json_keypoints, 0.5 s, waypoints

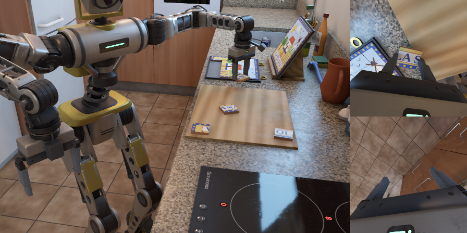R 410 -397 72, 0 0 -100, 0 100 0, 110. L 280 491 59, 1 4 -100, -9 -100 -4, 55. Base. Camera 1072 -652 584, -63 62 -47, 69 72 1
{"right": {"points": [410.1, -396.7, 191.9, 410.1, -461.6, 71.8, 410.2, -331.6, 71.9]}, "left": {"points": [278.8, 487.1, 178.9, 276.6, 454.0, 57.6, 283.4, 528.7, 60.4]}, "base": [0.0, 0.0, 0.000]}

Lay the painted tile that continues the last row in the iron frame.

{"right": {"points": [410.1, -396.5, 192.0, 410.2, -461.5, 72.0, 410.2, -331.5, 72.0]}, "left": {"points": [112.0, 583.4, 172.8, 121.9, 558.1, 51.0, 95.3, 621.6, 55.1]}}
